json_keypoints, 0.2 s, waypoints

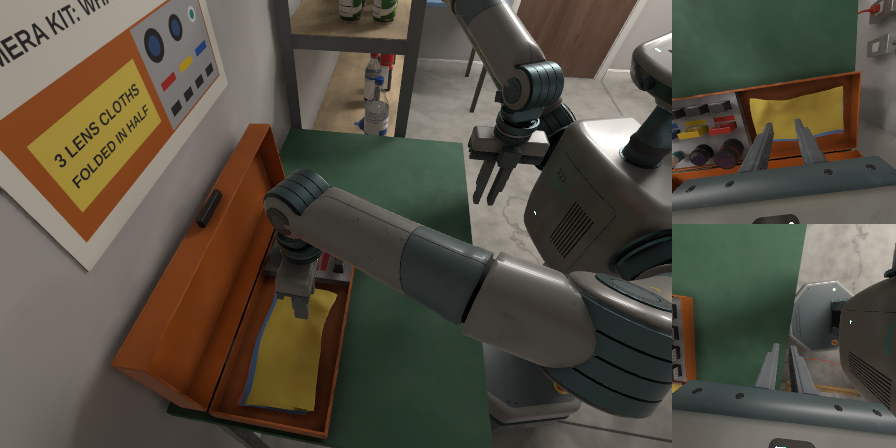R 301 -43 947, 0 0 -100, -96 26 0, 19. L 706 156 928, 6 -2 -100, 26 96 0, 39. Base. Camera 668 466 1503, -5 -65 -76, -100 10 -2
{"right": {"points": [301.1, -43.4, 1067.1, 319.7, -48.5, 947.1, 282.5, -38.4, 947.1]}, "left": {"points": [699.1, 157.9, 1047.8, 714.2, 184.6, 928.0, 698.5, 127.2, 928.0]}, "base": [0.0, 0.0, 0.000]}

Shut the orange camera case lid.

{"right": {"points": [301.2, -43.3, 1067.1, 319.8, -48.5, 947.1, 282.6, -38.3, 947.1]}, "left": {"points": [697.5, 155.0, 1060.9, 714.0, 181.0, 941.1, 698.3, 123.6, 941.3]}, "base": [0.0, 0.1, 0.000]}
